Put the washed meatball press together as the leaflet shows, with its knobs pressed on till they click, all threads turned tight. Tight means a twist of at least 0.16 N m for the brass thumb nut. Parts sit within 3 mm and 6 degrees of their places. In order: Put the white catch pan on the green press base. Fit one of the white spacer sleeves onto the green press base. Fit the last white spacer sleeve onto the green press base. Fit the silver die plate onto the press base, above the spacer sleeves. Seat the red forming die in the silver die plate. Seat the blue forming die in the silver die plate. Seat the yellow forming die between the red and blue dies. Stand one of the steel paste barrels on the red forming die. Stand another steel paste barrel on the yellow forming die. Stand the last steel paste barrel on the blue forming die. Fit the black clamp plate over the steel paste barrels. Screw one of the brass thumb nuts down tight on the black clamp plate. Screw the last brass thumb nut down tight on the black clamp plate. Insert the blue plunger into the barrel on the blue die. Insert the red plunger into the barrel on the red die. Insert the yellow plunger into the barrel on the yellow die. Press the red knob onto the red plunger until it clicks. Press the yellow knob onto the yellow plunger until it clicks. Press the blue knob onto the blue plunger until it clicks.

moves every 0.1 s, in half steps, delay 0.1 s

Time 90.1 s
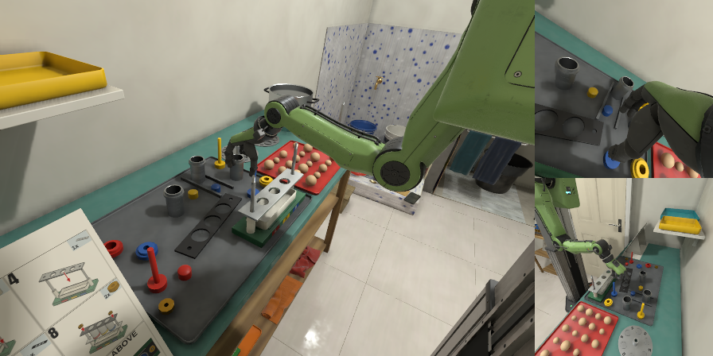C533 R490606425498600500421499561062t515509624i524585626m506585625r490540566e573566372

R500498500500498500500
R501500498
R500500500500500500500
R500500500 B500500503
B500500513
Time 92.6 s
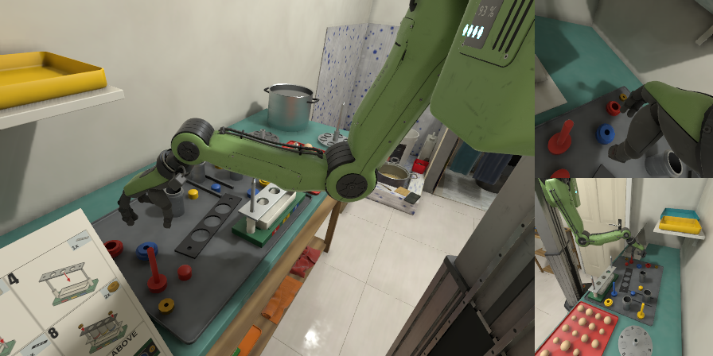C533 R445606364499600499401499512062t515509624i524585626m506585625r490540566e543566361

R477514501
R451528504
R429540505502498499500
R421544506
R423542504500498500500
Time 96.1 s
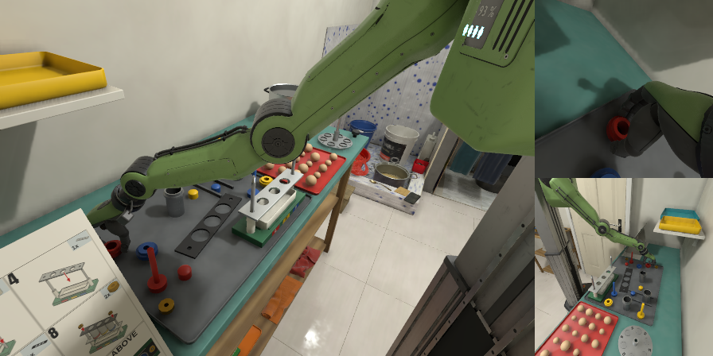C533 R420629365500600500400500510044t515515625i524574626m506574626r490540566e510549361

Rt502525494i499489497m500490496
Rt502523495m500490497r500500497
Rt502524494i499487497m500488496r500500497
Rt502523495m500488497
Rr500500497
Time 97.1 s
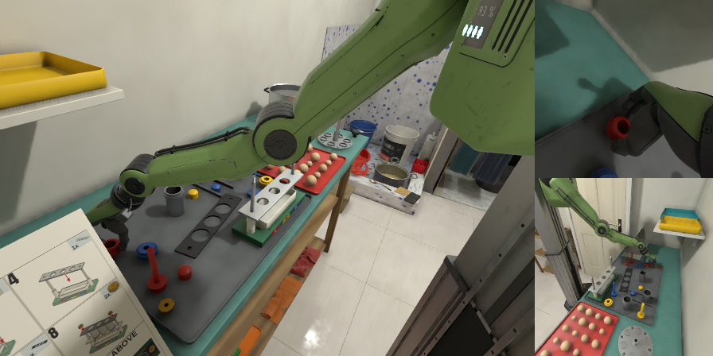C533 R420627365500600500400500510040t515518624i525573625m506573625r490541558e511550361

R500424500
R501408502500500500500
R505402506500502500500r500502499
R526420525499510498500
R550448547500516497500
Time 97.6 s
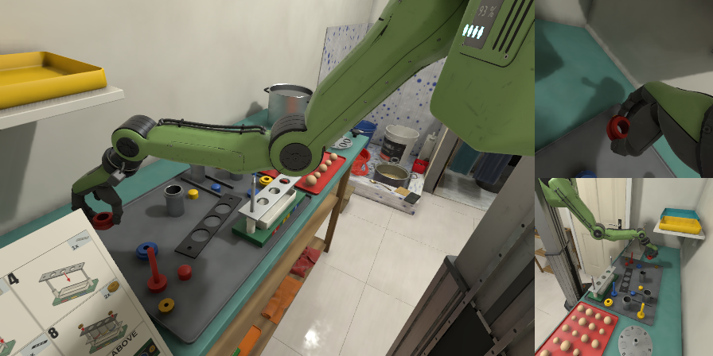C533 R420605367500600500401500511040t515518624i525573625m506573625r490543556e517555362

R568486563500522497500
R575512568500524497500
R581526566500524497500
R584524563502522499500t503524495
R588520562503522500500
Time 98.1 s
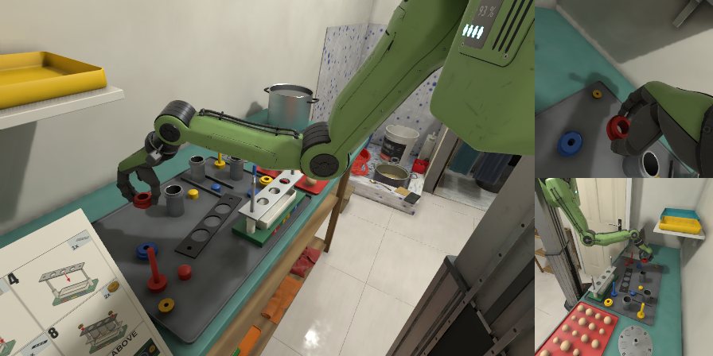C533 R439605382502600500405502531040t515518624i525573625m506573625r490544555e533562370

R590514558503522500500
R594508554503520500500
R598502549504518499500
R600496542504518499500
R601490533503516500500
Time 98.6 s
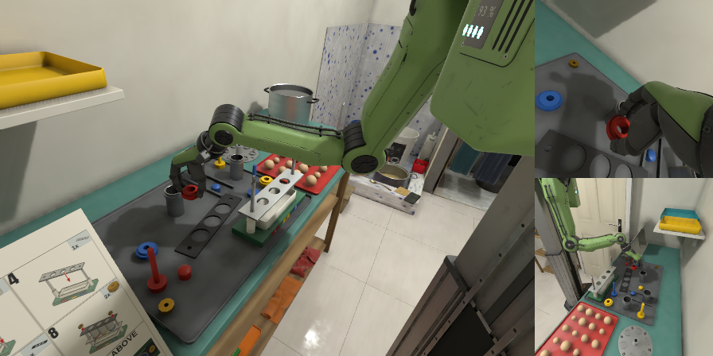C533 R466607397501600503413500549040t516518625i525573625m506573625r490544555e561564385

R603482524501514502500
R604476515501512502500
R603472505501510502500
R600468495498508501500
R592466483497504500500
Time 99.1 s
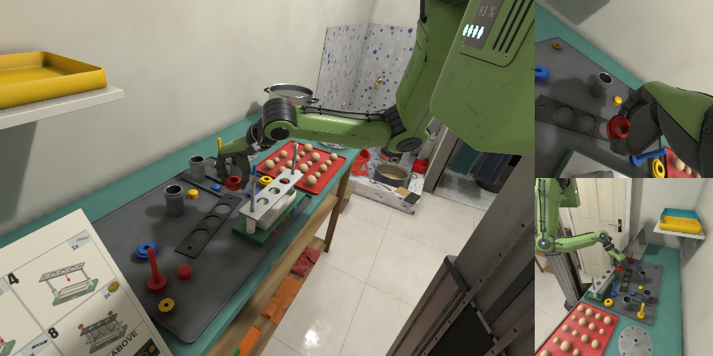C533 R490601401500600503418498557040t516518625i525573625m506573625r490544555e582557396

R583472478494500499500
R563498479496494498500
R540524482496488498500
R518538490497486500500
R506538495499488498500
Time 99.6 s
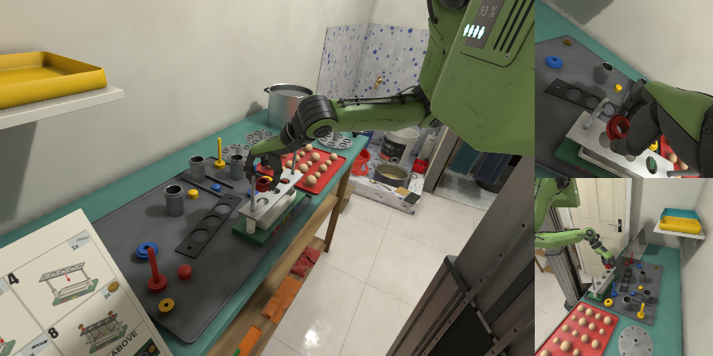C533 R507601397500600500415500552040t516518625i525573625m506573625r490544555e599545405

R500526497500492500500
hold
Rt501524494i498487498
hold
R500500500
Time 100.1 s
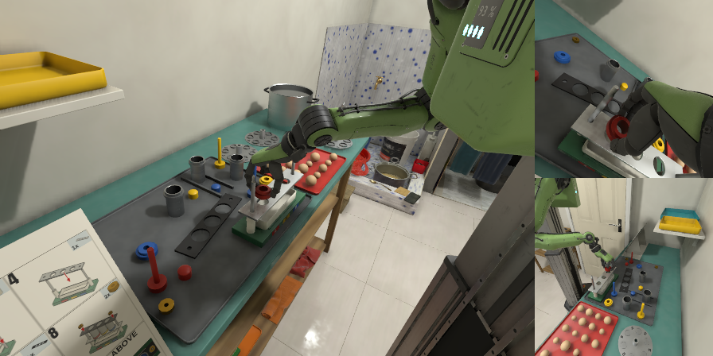C533 R507604396500600500413500549040t516518624i524573625m506573625r490544555e600546403

R500504500
R500510500500502497500
R502512499
R500512500
R500512500499500498500
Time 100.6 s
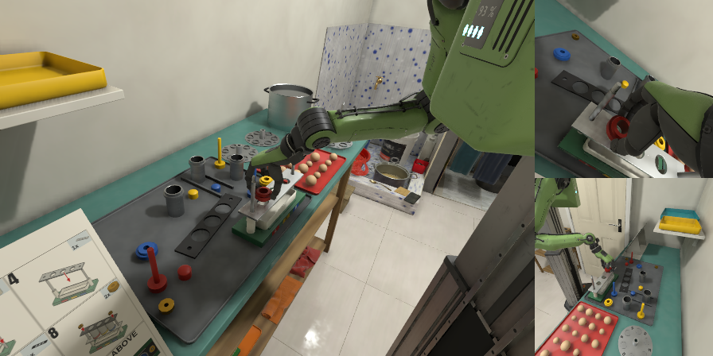C533 R507606396501600500413501550040t516518624i524573626m506573625r490544555e600547402

R499512498
R500510497
R500510500500498500500
R500512500
R500510500500498500500
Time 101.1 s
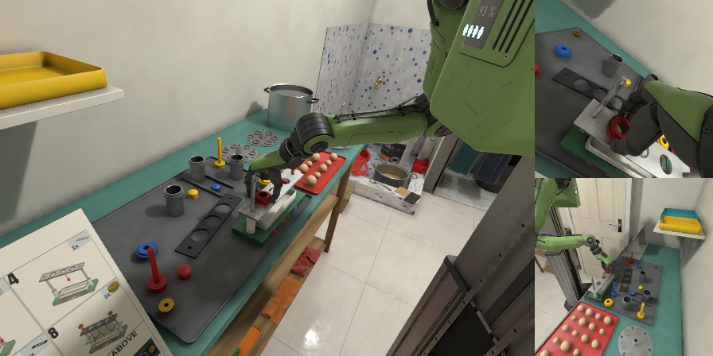C533 R507610396502600499413502549040t516518624i524573626m506573625r490544555e600549400

hold
hold
Rt500523495m500490497
Rt500511498i499494499m500495499
Rt501500500i500501500m500500501
Rt501498500i500502500m500501500
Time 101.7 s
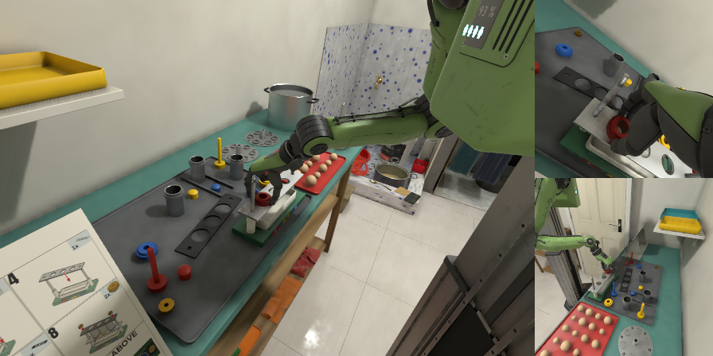C533 R507610396502600499413502549040t516518624i524574626m506573625r490544555e600549399

Rt500498500i500503500m500503500
Rt500497500i500504500m500504499
Rt499492500i500509500m500509500r500499503
Rt499493500i500509500m500509500r500499505
Ri500506500r500499505
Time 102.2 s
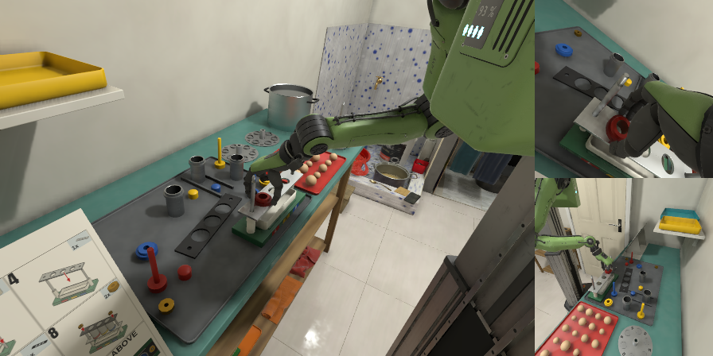C533 R507610396502600499413502549051t516513625i524579626m506578625r490543556e600549399

Rr500499505
Rr500499505
Rr500499504
Rt500501500r500499503
R500488500500502500500r500499502
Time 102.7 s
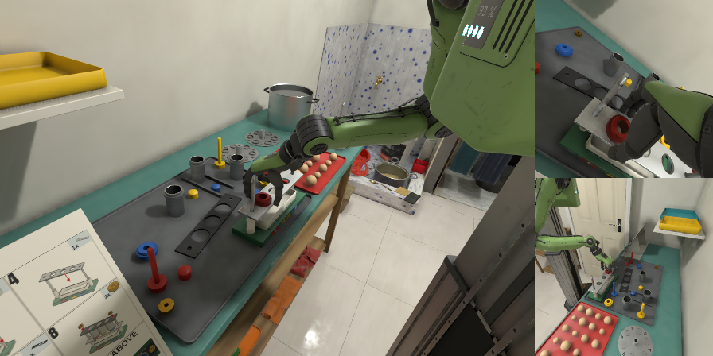C533 R507610396502600499413502549062t515508625i524585626m506585625r490541564e600549399

R500470500500506500500
R500448500500514500500
R500430500500520500500
R499420498500528500500
R499416498500532500500
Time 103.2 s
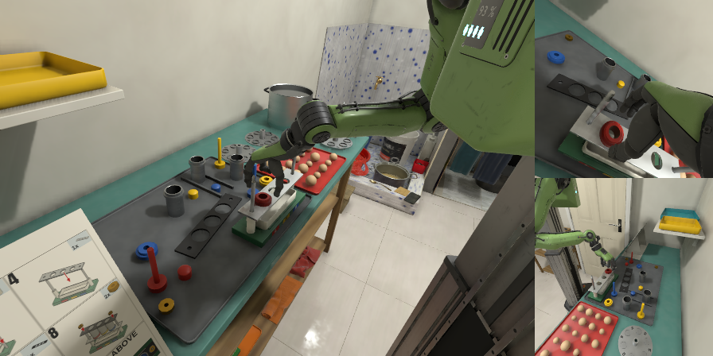C533 R507600396501600499417502556061t515509625i524585626m506585625r490540566e598546404

R497420500500536500500
R498428501500536497500
R497438500499538498500
R496448501496536498500
R483452498496530501500
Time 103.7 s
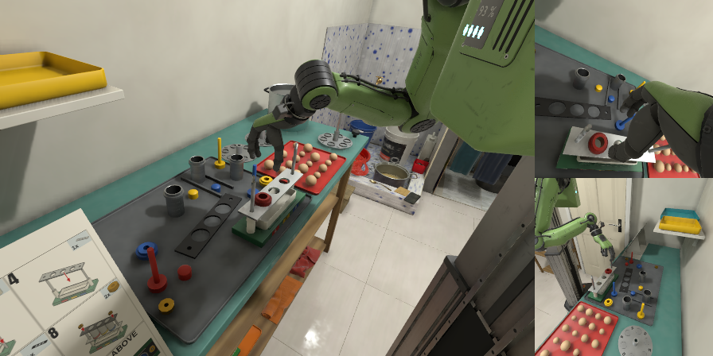C533 R506581396501600498439502579061t515509625i524585626m506585625r490540566e588550405

R466452494494522505500
R471466496498506501500
R491486502507486489500
R502506506512474483500
R499518508510470481500
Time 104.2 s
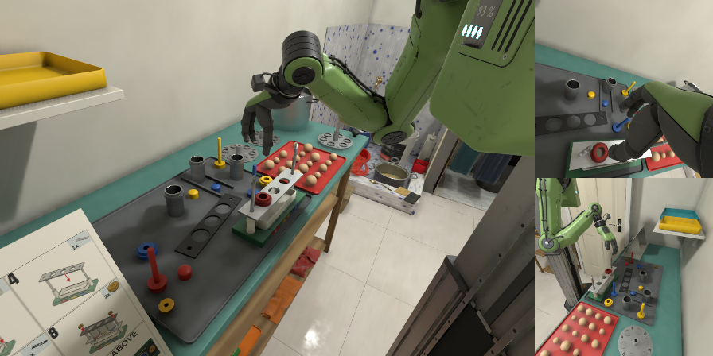C533 R501572395502600497449504586061t515509625i524585626m506585625r490540566e575556401

R475534505506468485500
R446550501501466489500
R425562497499466493500
R417566494496468495500
R417566488496470498500
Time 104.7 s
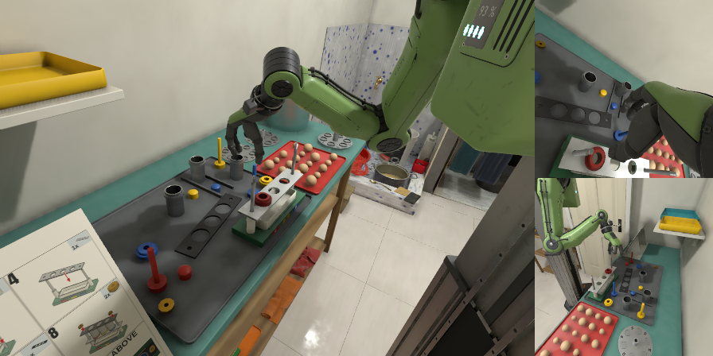C533 R493581397514599504427508568061t515509625i524585626m506585625r490540566e571559396

R418564482496468501500
R418566477497468503500
R418566470497466503500
R420564463498466504500
R420560457499466506500
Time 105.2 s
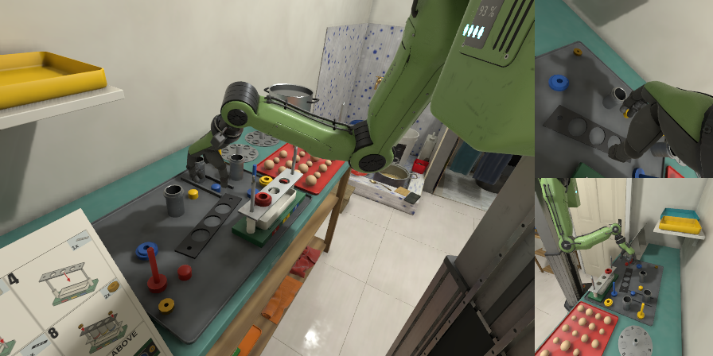C533 R472599392514599505411511544061t515509625i524585626m506585625r490540566e559565383

R425558450501466507500
R427556444501464507500
R432550440502466509500
R438542437502470509500
R447536440502474509500
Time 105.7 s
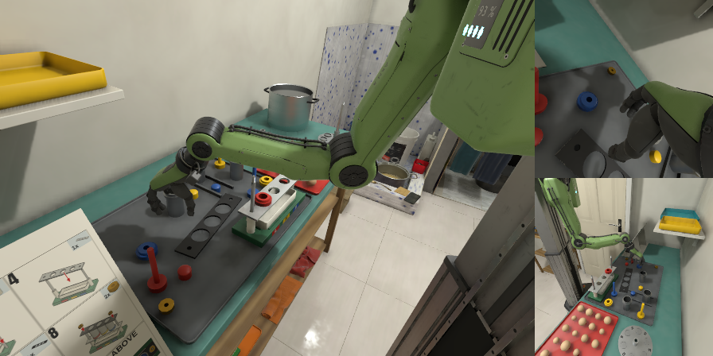C533 R452613380508599509401506515061t515509625i524585626m506585625r490540566e546566369

R457528445502476506500
R466522453502480506500
R471514462502484506500
R484510474501490504500
R493504488
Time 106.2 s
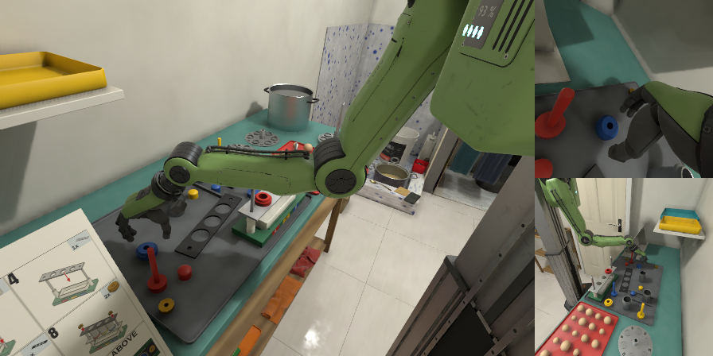C533 R441620367501599512400501495061t515509625i524585626m506585625r490540566e538565361

hold
hold
hold
R499512498
R499524498
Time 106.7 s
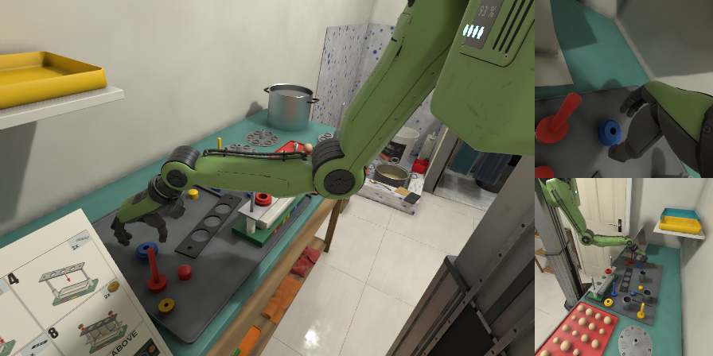C533 R440621365499599512400500493061t515509625i524585626m506585625r490540566e537565360

R500532500
R500530500
R502526499
R502518499
R500510500
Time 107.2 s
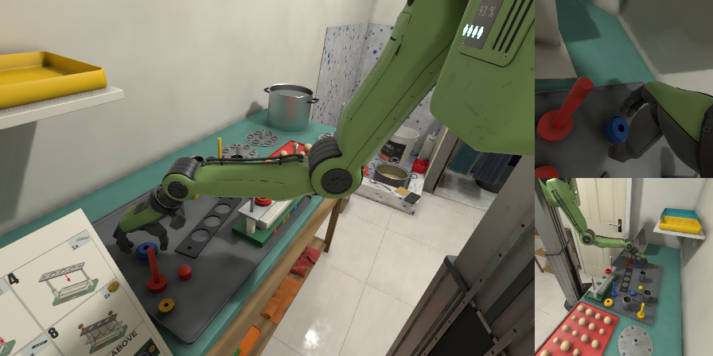C533 R440628365499599512400500493061t515509625i524585626m506585625r490540566e536564360

hold
hold
hold
Rt500505500i499497500m500495500
hold
Rm500495500
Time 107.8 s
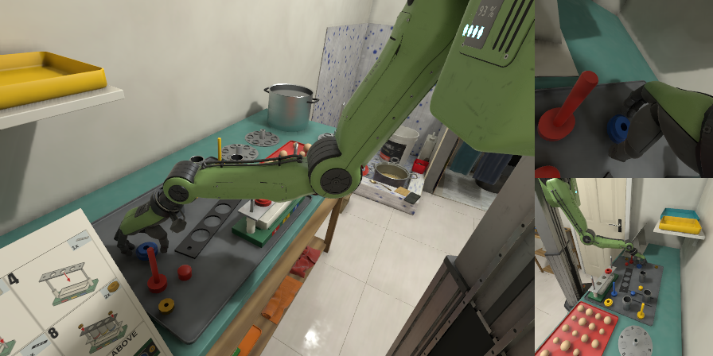C533 R440629365499599512400500493055t515512625i524583626m506582626r490540566e536564360

Rt500504500i500496500m500495500
Rt500504500i500496500m500495500
Ri500496500m500495500
Rt499504500i500494500m500495500
Rt499504500i500494500m500494500
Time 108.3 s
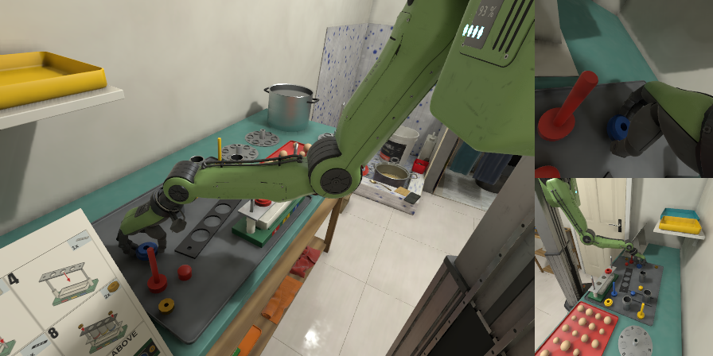C533 R440629365499599512400500493046t516516625i523578626m506576626r490540566e536564360

Rt500499500i500493500m500500499
Rt500501499i500498499m500498499
Rt501510499i500495499m500495499r500500499
Rt502521496i499492498m500491498r500500497
Rt502526495i499489498m499488497
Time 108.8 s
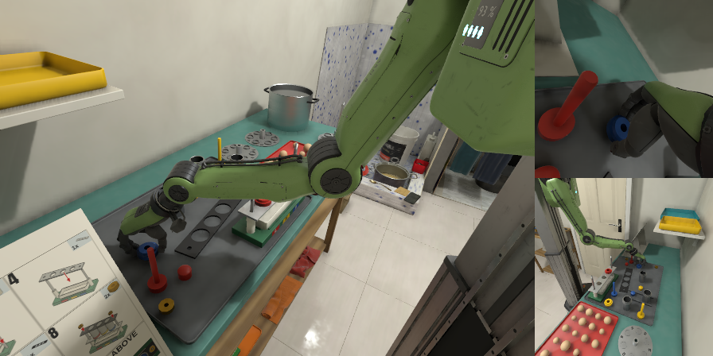C533 R440629365499599512400500493042t515516624i524574625m506573625r490540566e536564360

Rr500500497
Ri499487497m500487496r500500497
Rm500488496
Rr500500497
hold
Rr500501497
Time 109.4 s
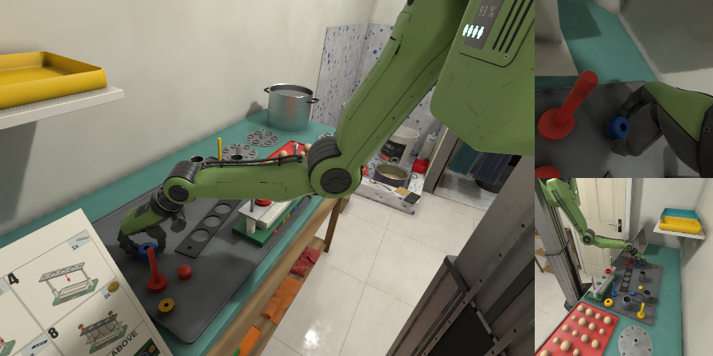C533 R440629365499599512400500493040t515518625i524573625m506572625r490541560e536564360

R500492500
R500476500
R500456500r500501498
R500438500
R500424500
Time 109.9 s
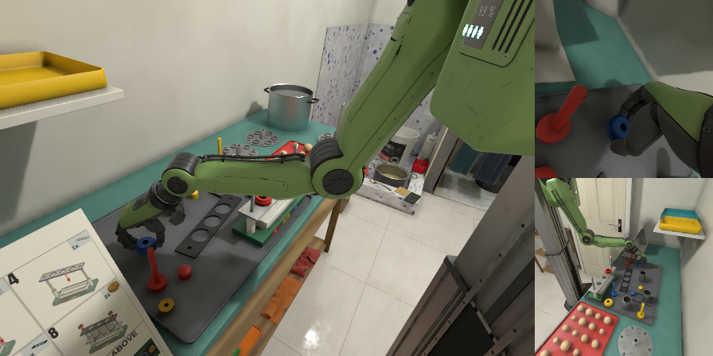C533 R440623365499599512400500493040t515518625i524573625m506572625r490542557e537564360

R502416499
R500416500
R500424500
R500436500
R500448500
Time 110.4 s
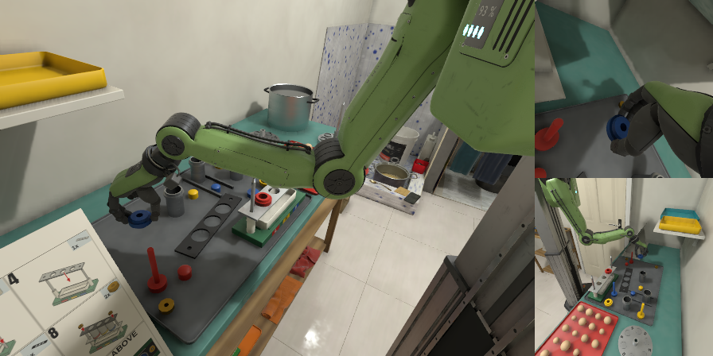C533 R440603365499599512400500494040t515518625i524573625m506572625r490542556e537565360

R500466500
R500484500
hold
hold
hold
B500500495
